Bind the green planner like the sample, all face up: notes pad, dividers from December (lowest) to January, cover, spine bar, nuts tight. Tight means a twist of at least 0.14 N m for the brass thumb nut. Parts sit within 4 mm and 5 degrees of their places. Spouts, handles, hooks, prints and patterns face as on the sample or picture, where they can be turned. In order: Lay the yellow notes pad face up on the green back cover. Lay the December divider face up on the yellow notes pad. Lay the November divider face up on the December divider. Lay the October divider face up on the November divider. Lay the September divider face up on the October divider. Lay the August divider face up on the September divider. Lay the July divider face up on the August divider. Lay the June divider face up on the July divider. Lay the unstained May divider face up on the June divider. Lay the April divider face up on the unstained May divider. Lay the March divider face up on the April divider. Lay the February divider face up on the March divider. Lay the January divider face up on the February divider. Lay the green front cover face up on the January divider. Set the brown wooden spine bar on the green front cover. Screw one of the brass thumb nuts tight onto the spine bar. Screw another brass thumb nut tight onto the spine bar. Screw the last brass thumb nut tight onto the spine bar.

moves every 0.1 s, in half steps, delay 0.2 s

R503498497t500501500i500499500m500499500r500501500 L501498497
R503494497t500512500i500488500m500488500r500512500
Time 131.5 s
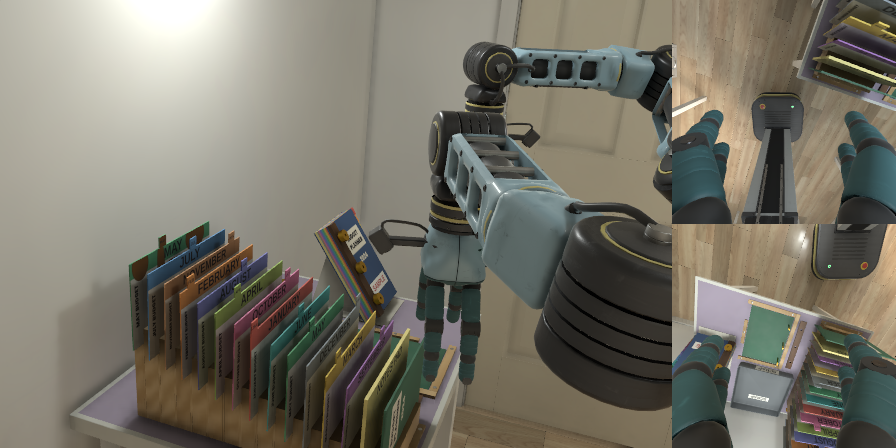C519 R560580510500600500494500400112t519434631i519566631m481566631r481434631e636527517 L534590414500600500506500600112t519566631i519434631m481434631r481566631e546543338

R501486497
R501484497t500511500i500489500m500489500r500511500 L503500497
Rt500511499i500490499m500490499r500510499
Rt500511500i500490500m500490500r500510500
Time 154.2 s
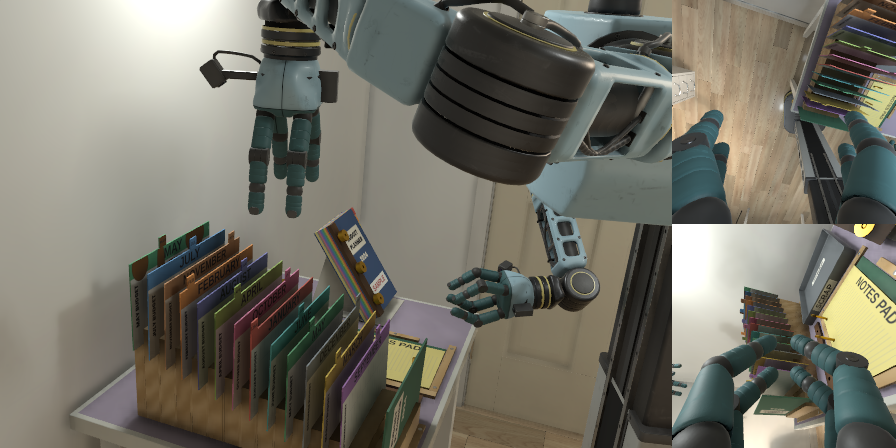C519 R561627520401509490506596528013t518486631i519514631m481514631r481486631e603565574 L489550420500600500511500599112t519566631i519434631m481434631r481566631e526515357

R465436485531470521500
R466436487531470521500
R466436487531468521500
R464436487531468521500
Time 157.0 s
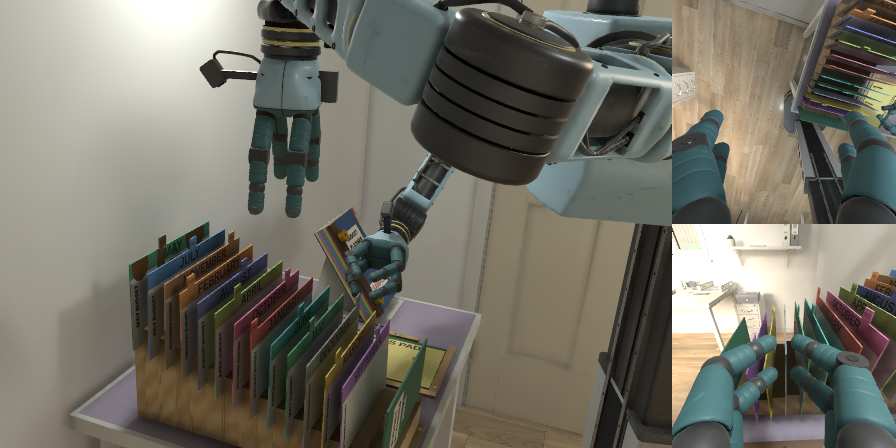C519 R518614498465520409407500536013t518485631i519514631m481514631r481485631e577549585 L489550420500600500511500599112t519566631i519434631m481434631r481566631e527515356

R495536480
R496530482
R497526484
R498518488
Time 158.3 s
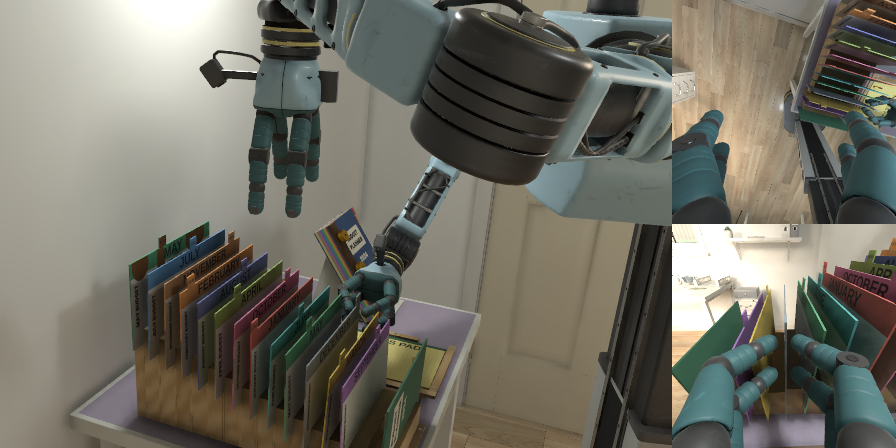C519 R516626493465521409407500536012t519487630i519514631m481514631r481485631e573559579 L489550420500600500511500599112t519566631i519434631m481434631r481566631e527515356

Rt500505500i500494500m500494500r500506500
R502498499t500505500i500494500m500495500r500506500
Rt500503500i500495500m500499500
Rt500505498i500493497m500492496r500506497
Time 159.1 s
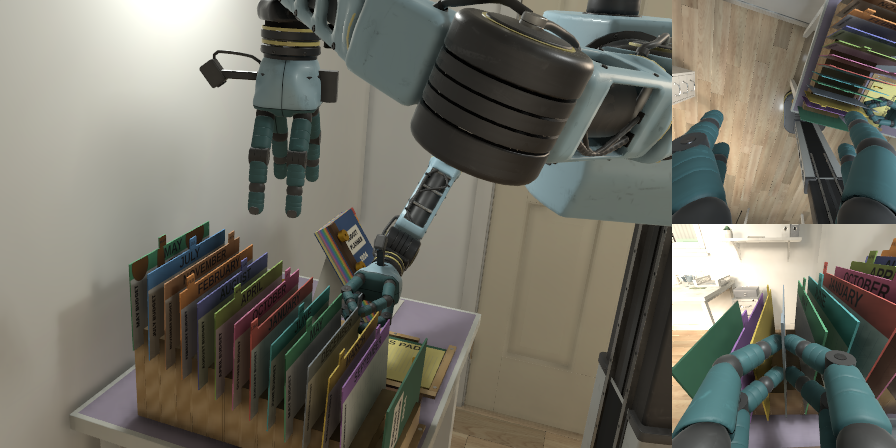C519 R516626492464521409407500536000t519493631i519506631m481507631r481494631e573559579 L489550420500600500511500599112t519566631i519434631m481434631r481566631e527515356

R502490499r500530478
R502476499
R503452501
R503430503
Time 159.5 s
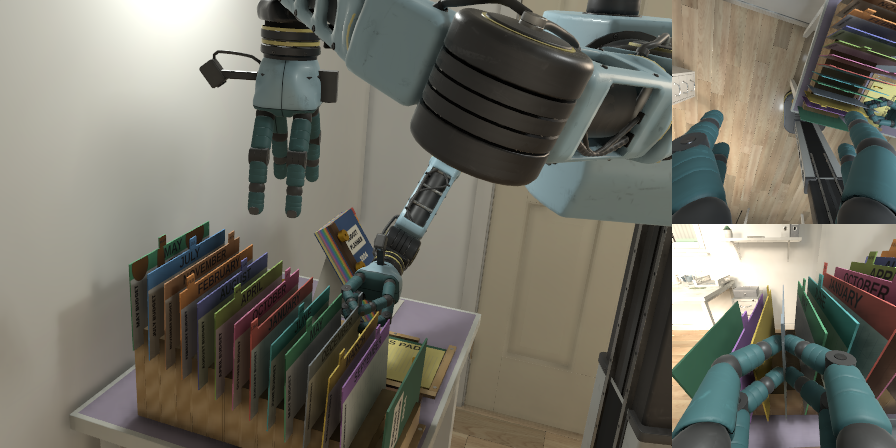C519 R516626492464521409407500536000t519494630i519505631m481506631r481495630e573559579 L489550420500600500511500599112t519566631i519434631m481434631r481566631e527515356

R504404505
R507386508
R509372514
R510366518
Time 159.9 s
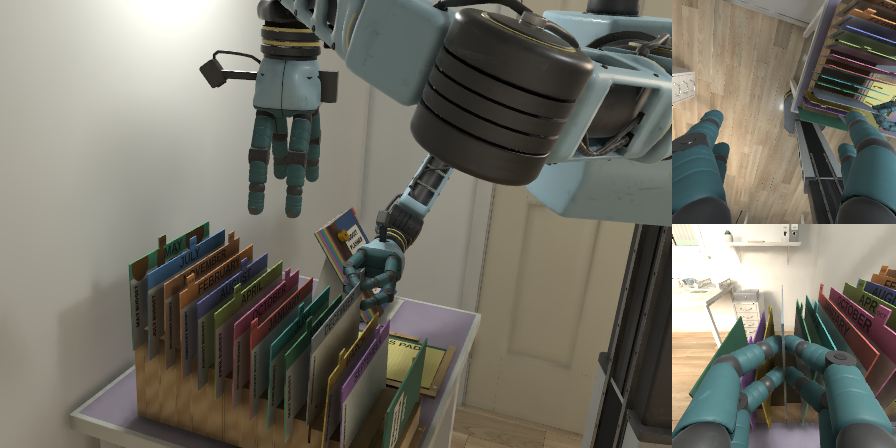C519 R516613493464522409407500537000t519494630i519505631m481506631r481495630e575552583 L489550420500600500511500599112t519566631i519434631m481434631r481566631e527515356

R511368519
R514376521494502500500
R520398527489506498500
R528424533481512494500
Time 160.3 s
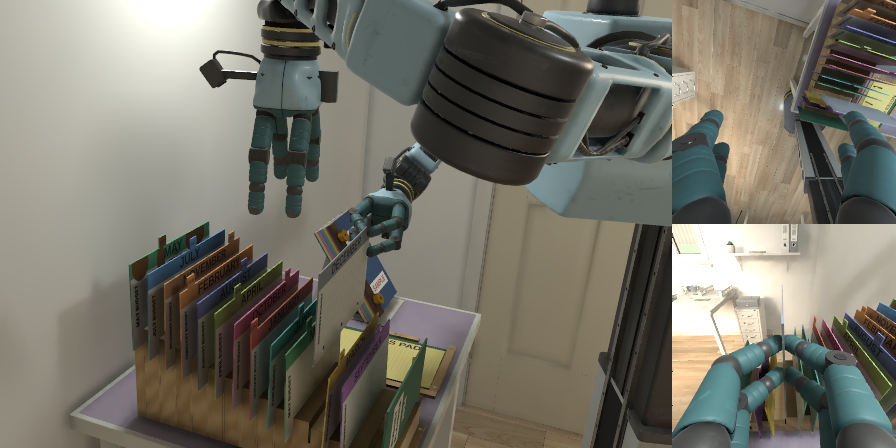C519 R518591496464522409407500537000t519494630i519505631m481506631r481495630e581537590 L489550420500600500511500599112t519566631i519434631m481434631r481566631e527515356

R539458539475518490500
R545484546468524488500
R549500551466528487500
R550508552466530487500
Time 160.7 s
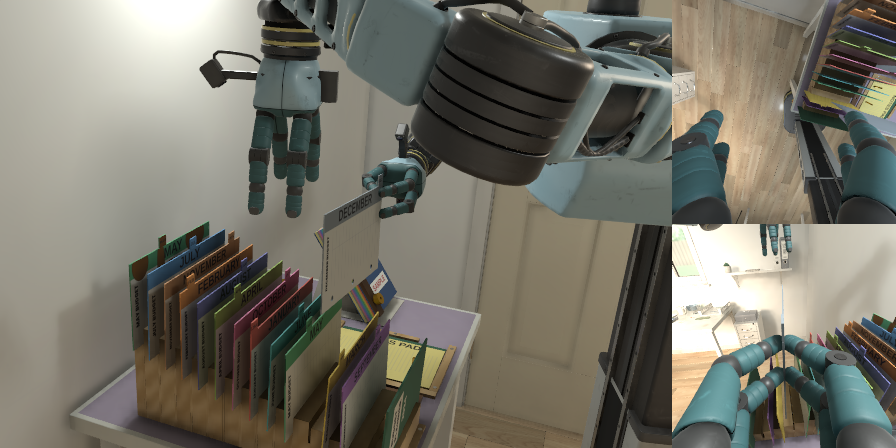C519 R523579502458514410410508543000t519494630i519505631m481506631r481495630e591525592 L489550420500600500511500599112t519566631i519434631m481434631r481566631e527515357

R550510552466530487500
R549510551466530487500
R550512546465530485500
R551518542465530485500
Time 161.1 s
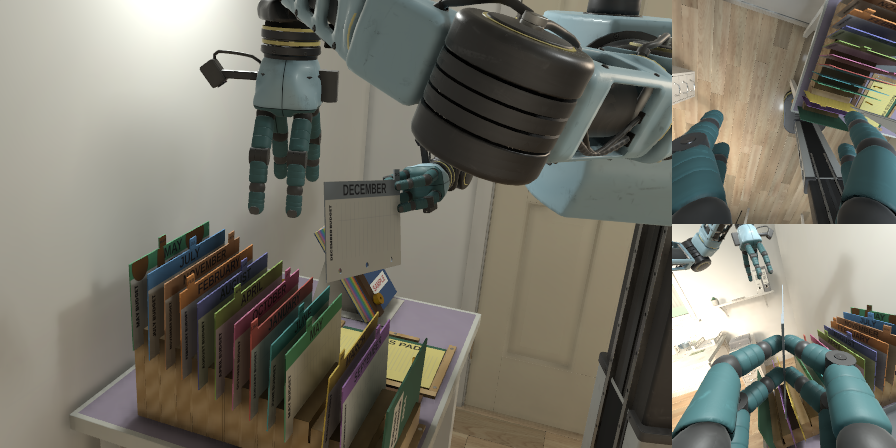C519 R531579511443501418421526555000t519494630i519505631m481506631r481495630e596520591 L489550420500600500511500599112t519566631i519434631m481434631r481566631e527515357

R550524535465530485500
R550528529465530485500
R549530525465530485500
R548532523466530487500
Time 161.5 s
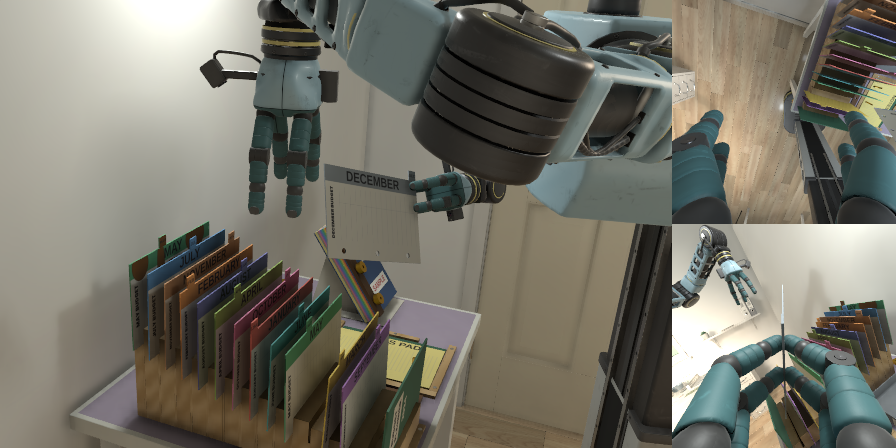C519 R539582519429491430435544561000t519494630i519505631m481506631r481495630e597521591 L489550420500600500511500599112t519566631i519434631m481434631r481566631e526515357

R548532522466530487500
R548532522465530485500
R548532522465528485500
R545534520465528485500
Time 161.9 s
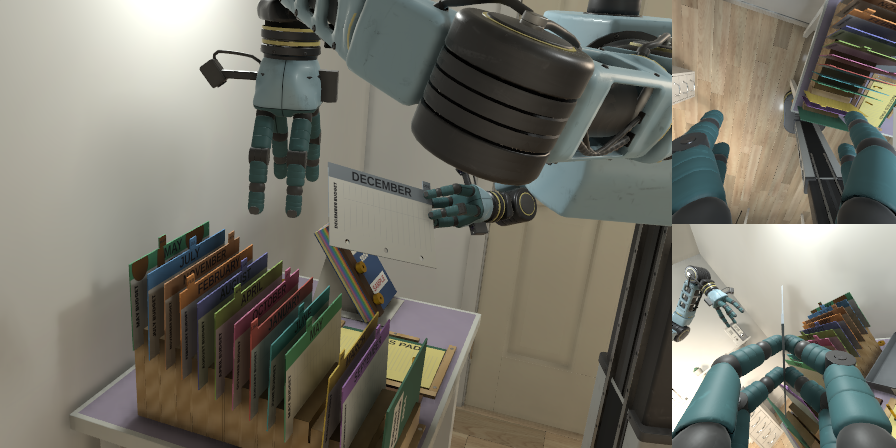C519 R546587524416485447450562561000t519494630i519505631m481506631r481495630e595528591 L489550420500600500511500599112t519566631i519434631m481434631r481566631e526515357

R542538517465530485500
R536544513465530485500
R530554508466530487500
R526560502466530487500
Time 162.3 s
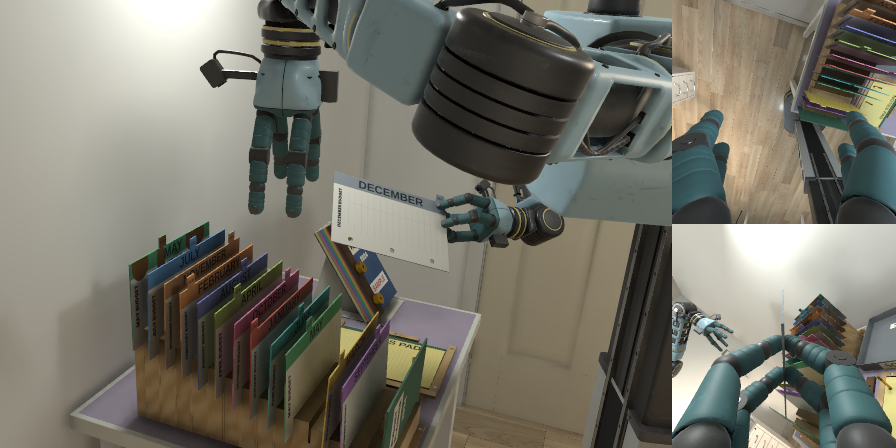C519 R553594528407485466467578554000t519494630i519505631m481506631r481495630e593538589 L489550420500600500511500599112t519566631i519434631m481434631r481566631e526515357

R521564499465530485500
R520566497465530485500
R519572500465530485500e519566457
R517578500467528484500e533560455
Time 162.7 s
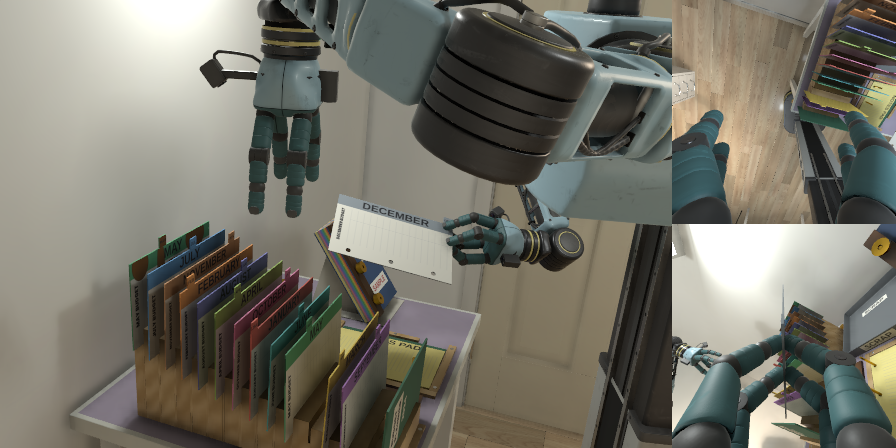C519 R557604530402488486483590541000t519494630i519505631m481506631r481495630e593552585 L489550420500600500511500599112t519566631i519434631m481434631r481566631e526515357

R514592504468528486500e544556451
R510602505469526485500e551554444
R509612507474524486500e545554440
R507612508479520488500
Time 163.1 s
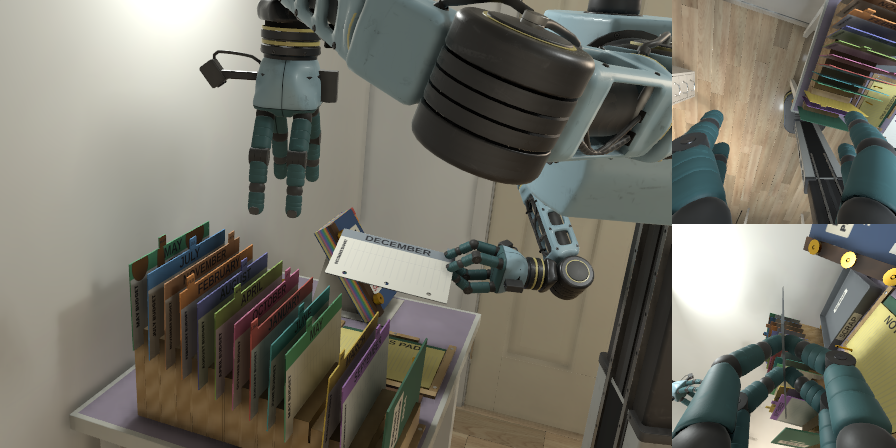C519 R560619530400495504496597524000t519494630i519505631m481506631r481495630e597563577 L489550420500600500511500599112t519566631i519434631m481434631r481566631e526515357

R506602506486514490500
R503584503491510493500
R503558501
R502536499
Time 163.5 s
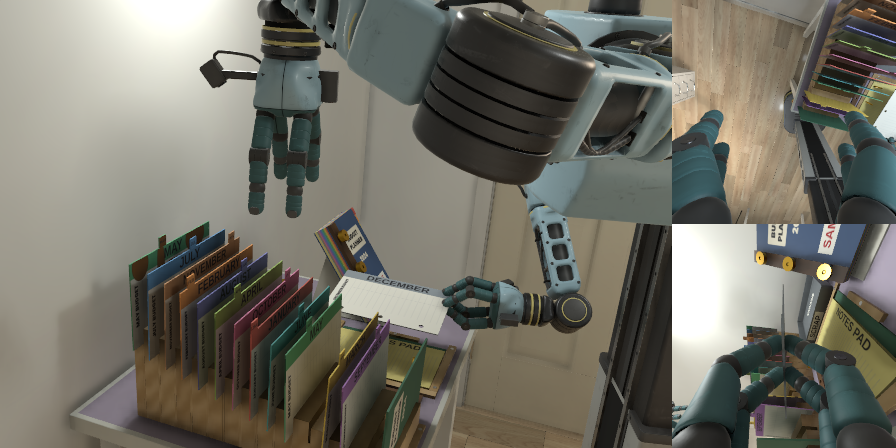C519 R561637532401501515503599512000t519494630i519505631m481506631r481495630e603572566 L489550420500600500511500599112t519566631i519434631m481434631r481566631e526515357

R502518499499500498500
hold
hold
hold
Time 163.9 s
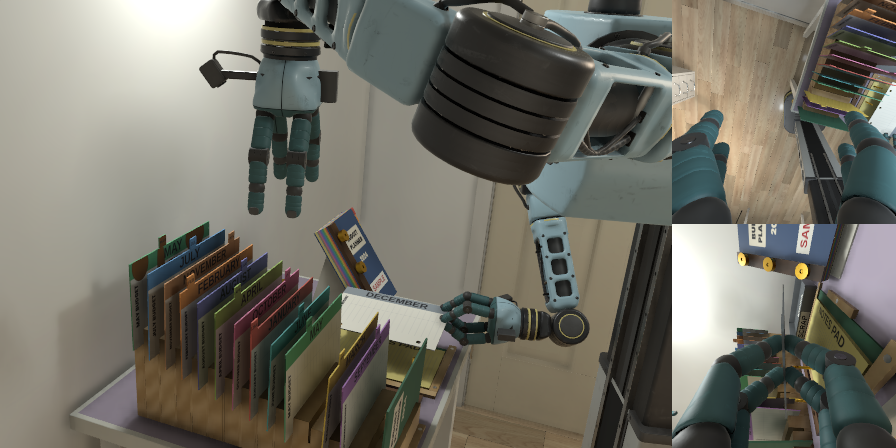C519 R561644532401503516505599510000t519494630i519505631m481506631r481495630e603577560 L489550420500600500511500599112t519566631i519434631m481434631r481566631e526515357

R501502496
R497504491
R493506481
R491508475
R492510477
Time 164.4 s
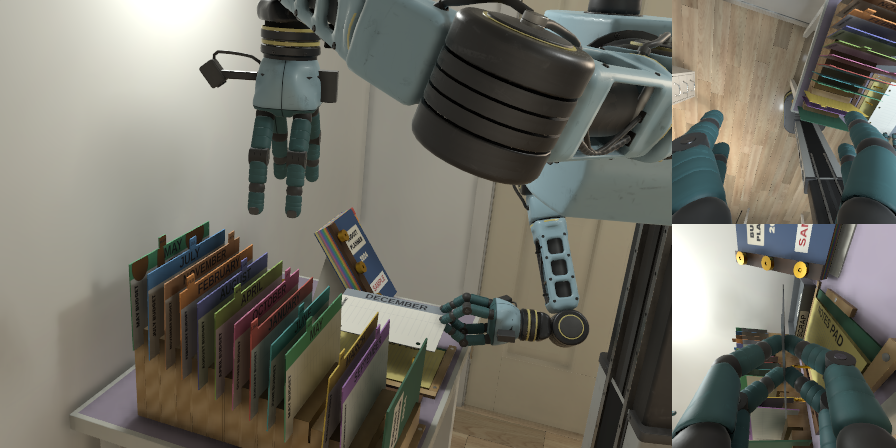C519 R560644531401504516505599510000t519494630i519505631m481506631r481495630e603577560 L489550420500600500511500599112t519566631i519434631m481434631r481566631e526515357

R494512483
R497514491
R501514496
R502514499t500520488i500468476m500467476r500530479
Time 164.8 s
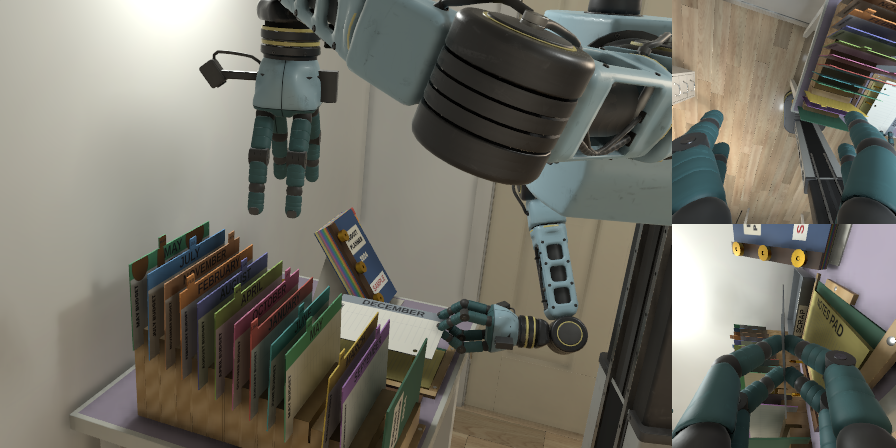C519 R559646528401503516505599510000t519494630i519505631m481506631r481495630e603579557 L489550420500600500511500599112t519566631i519434631m481434631r481566631e526515357

R502516499497498499500
R501518502495500498500
R500522500490500495500
R501526502484500491500
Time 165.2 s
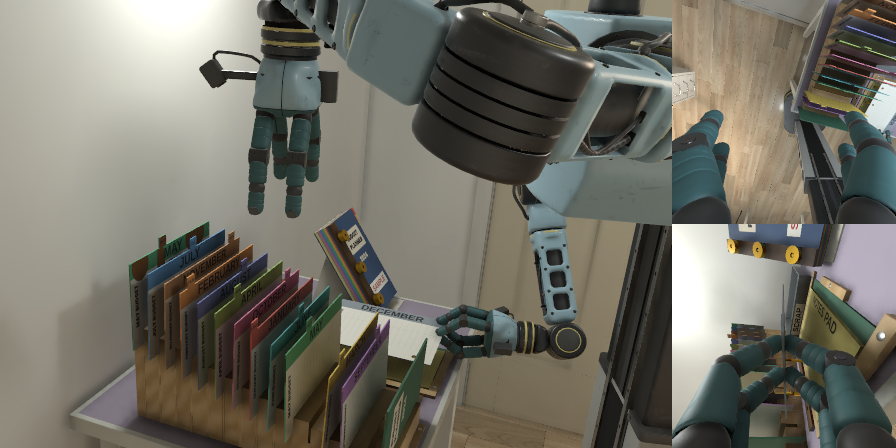C519 R559649527401504516505599510000t519494630i519505631m481506631r481495630e603580554 L489550420500600500511500599112t519566631i519434631m481434631r481566631e526515357

R499526503481500488500
R499520503480502479500
R499512503483502474500
R499506503488500472500e492478543
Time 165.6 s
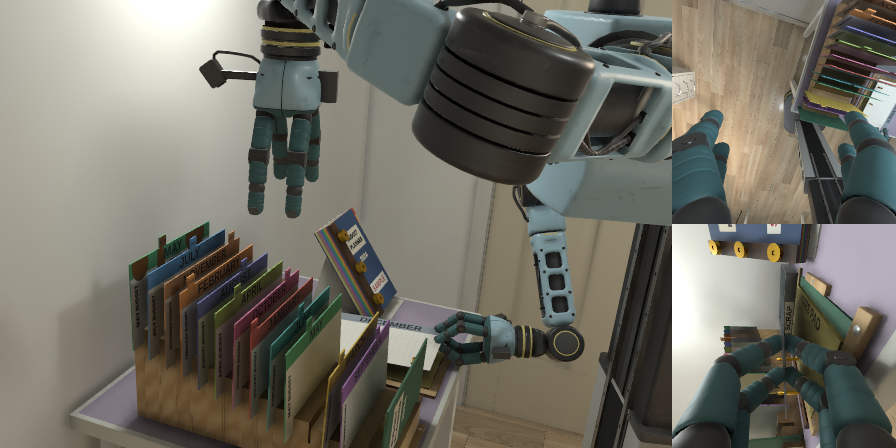C519 R558653527402509515510599502000t519494630i519505631m481506631r481495630e603581553 L489550420500600500511500599112t519566631i519434631m481434631r481566631e526515357

R501502502492500477500
R500500500
R500500500498500494500
hold
